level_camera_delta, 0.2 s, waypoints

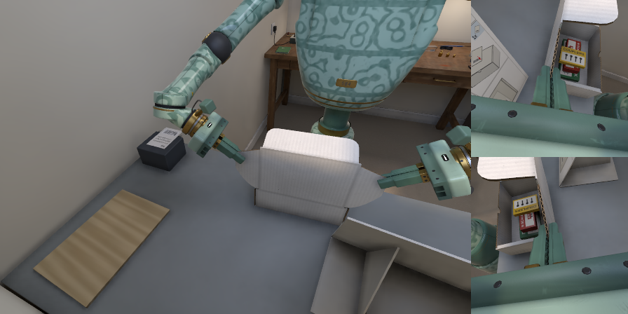R -3 381 460, 78 57 -27, -33 1 -94, 2. L 302 377 359, -79 57 23, 28 -1 96, 2. Base. Camera 559, -2 64 77, 100 4 0

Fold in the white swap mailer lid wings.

R505500510499518500498 L502501511499482500498 B500500500
